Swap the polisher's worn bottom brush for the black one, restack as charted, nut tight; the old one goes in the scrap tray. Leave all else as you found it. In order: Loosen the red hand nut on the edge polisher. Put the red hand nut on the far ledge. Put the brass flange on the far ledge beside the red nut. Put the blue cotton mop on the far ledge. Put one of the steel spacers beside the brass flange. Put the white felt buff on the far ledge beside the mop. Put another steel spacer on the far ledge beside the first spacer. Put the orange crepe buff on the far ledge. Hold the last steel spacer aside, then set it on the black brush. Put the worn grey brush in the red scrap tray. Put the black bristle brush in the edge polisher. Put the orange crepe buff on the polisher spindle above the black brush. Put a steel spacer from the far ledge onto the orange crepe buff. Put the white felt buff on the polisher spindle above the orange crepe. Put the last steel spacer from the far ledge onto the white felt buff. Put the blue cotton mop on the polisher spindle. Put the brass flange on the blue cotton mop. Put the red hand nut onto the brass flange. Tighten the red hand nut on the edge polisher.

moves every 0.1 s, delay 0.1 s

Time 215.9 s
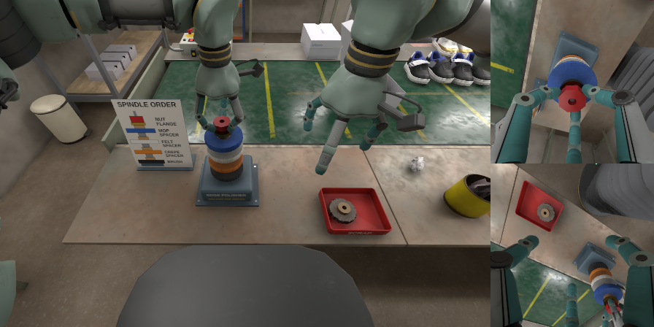C550 R540571321500600500400500499113t500435647i556532647m444532647e605534307 L485583351500600500579500438036t500525646i519483645m475492645e424517316 E500550

Lt500491497i491509496m513504496
Lt500501500i500499500m499500500
Lt500502500i502499500m499498500
Lt500502500i503499500m498497500
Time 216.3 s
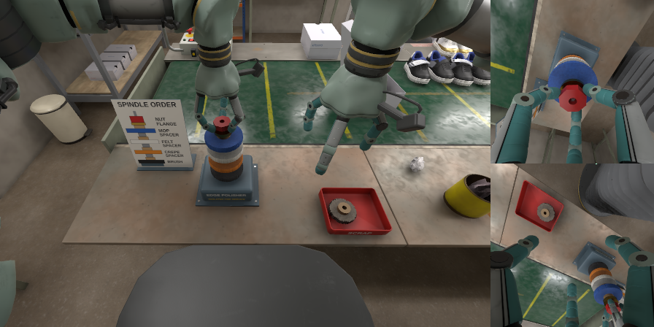C550 R540571321500600500400500499113t500435647i556532647m444532647e605534307 L485583351500600500578500438040t500528646i519481646m472493646e424517316 E500550

Lt500503500i504499500m498497500
L499498498t500508500i509498501m495493501
L499492499t500509500i509499501m496493501
L499482498t500505500i508500500m497493500
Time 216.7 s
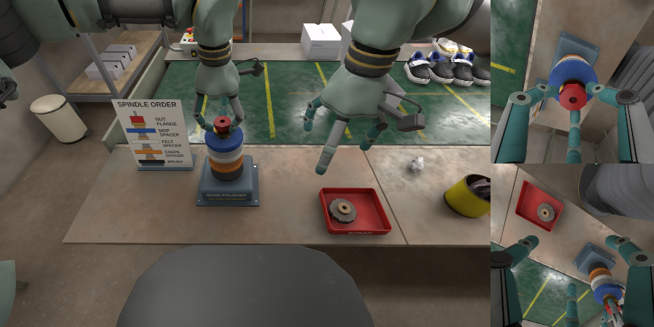C550 R540571321500600500400500499113t500435647i556532647m444532647e605534307 L485582351500600500578500437050t500534646i525480646m469487646e424517316 E500550

L496468497i504501500m499496500
L491460493i502501500
L476465486i501501500
L460478477
